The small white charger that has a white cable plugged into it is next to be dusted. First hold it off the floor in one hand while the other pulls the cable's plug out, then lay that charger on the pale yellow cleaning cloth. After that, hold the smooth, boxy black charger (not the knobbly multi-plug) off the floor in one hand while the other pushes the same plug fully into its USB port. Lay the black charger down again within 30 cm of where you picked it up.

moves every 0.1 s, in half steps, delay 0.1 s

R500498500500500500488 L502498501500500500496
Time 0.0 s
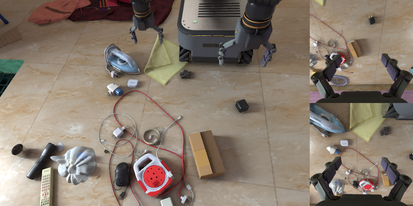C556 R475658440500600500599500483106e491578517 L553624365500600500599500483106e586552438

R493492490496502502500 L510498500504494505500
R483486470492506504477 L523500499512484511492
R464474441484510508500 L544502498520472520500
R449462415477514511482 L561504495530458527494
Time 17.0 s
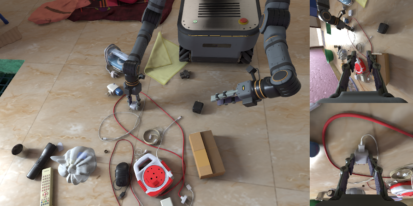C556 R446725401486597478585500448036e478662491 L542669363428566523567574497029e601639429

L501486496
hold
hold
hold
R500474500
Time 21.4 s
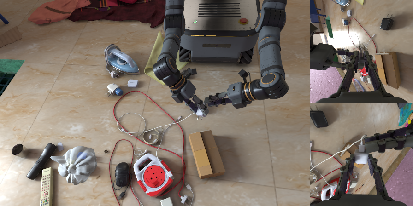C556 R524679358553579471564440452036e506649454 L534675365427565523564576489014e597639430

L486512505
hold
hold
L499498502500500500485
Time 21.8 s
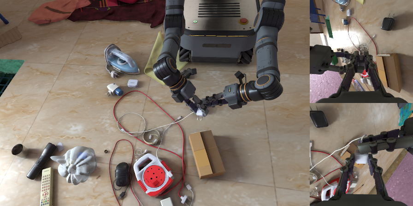C556 R524679358553579471564440452036e506649454 L532677366427565523564576489015e597639431

hold
hold
hold
hold
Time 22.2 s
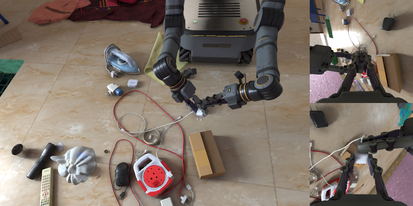C556 R524679358553579470564440452036e506649454 L532677366427565523564576489007e596639431

hold
hold
hold
hold
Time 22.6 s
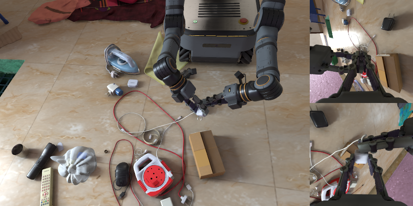C556 R524679358553579471564440452036e506649454 L532677366427565523564576489006e596639431

hold
hold
L502496504
L504496508
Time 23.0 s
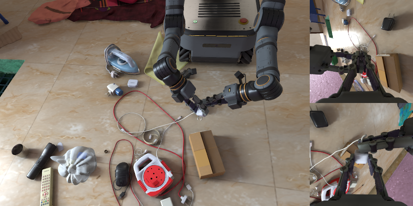C556 R524679358553579471564440452036e506649454 L532677366428565523564576489006e596639431

L506496509
L504496511
L504494511
L506494512502502501500
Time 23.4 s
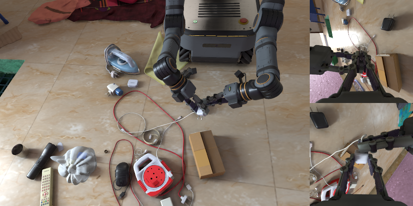C556 R525678359554579471564439453036e506649454 L532677366427565522565576489006e597641432

L506494512
hold
L504496511
hold
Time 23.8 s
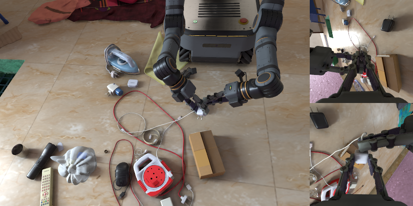C556 R524678359554579471564440452036e506649454 L533676368427565523564576489006e597642433

L504496508
hold
L502498504
L502498504
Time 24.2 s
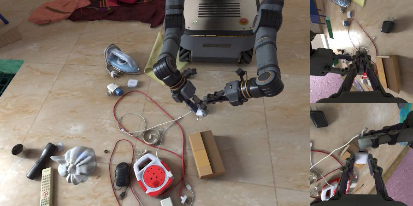C556 R524679358553579471564440452036e506649454 L533676368427565523564576489006e597643433

hold
hold
hold
L504496508
L508494516
